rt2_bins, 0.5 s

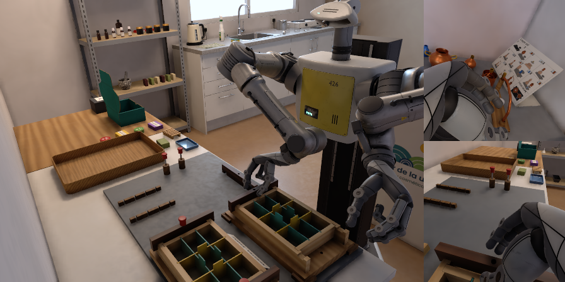R 515 59 876, 53 0 -85, -1 -100 -1, 34, tips 14 23 134, 25 73 136, 7 73 135, -11 43 71. L 580 449 1021, 81 -4 -58, -4 -100 0, 29, tips 15 -28 134, 26 -73 135, 7 -73 136, -11 -43 71. Base. Camera 1069 688 1449, -49 -75 -43, -82 57 -6

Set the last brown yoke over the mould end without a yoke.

0 134 106 207 127 123 128 181 128 131 128 128 129 128 128 129 128 128 128 129 108 48 128 130 143 70 187 128 128 128 128 128 128 128 128 128 128 128 128 128 128 128
